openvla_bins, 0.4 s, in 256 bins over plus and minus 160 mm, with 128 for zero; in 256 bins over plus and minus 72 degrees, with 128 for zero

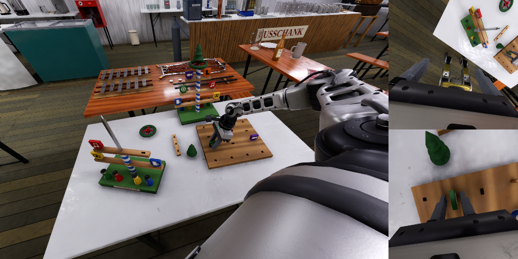R 94 70 710, -34 71 61, -21 -69 69, 32. L -306 -17 151, 0 71 71, 79 -43 43, 110. Base. Head -38 45. Camera 596, 0 -71 -71

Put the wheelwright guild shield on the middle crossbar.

128 128 128 128 128 128 0 128 128 128 128 128 128 255 128 128 128 128 128
